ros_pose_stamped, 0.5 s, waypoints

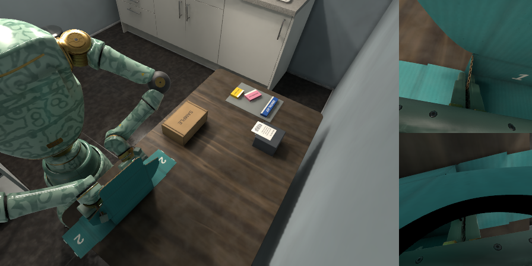R 453 1 26, -5 -1 -100, 16 -99 0, 3. L 462 205 38, 74 11 -67, 15 -99 0, 3. Base. Camera 919 33 945, -43 44 -79, 68 73 4
right_pose: {position: {x: 0.4529, y: 0.0012, z: 0.0259}, orientation: {x: 0.996, y: 0.081, z: -0.023, w: 0.003}}
right_gripper: {position: 0.0029}
left_pose: {position: {x: 0.4620, y: 0.2049, z: 0.0385}, orientation: {x: -0.910, y: -0.070, z: -0.408, w: 0.031}}
left_gripper: {position: 0.0030}
base: {forward: 0.0000, left: 0.0000, turn_left: 0.000}

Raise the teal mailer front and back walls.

right_pose: {position: {x: 0.4523, y: 0.0010, z: 0.0367}, orientation: {x: 0.996, y: 0.081, z: -0.027, w: 0.005}}
right_gripper: {position: 0.0178}
left_pose: {position: {x: 0.4660, y: 0.2058, z: 0.0232}, orientation: {x: -0.917, y: -0.073, z: -0.391, w: 0.027}}
left_gripper: {position: 0.0037}
base: {forward: 0.0001, left: -0.0001, turn_left: 0.000}
